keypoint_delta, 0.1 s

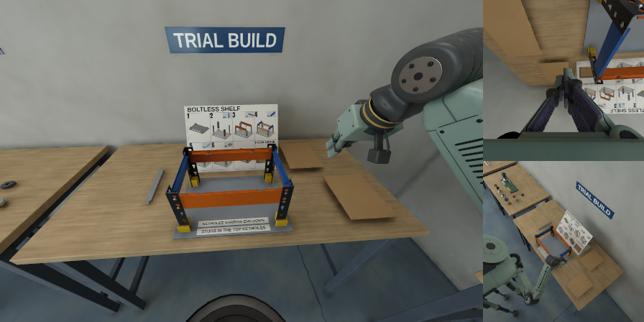R 248 238 361, 0 84 54, -100 -1 2, 0. Base. Head -4 38. Camera 510, 0 61 79, 100 0 0

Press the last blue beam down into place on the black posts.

R500500500505500500495500500 B500500500 E501500
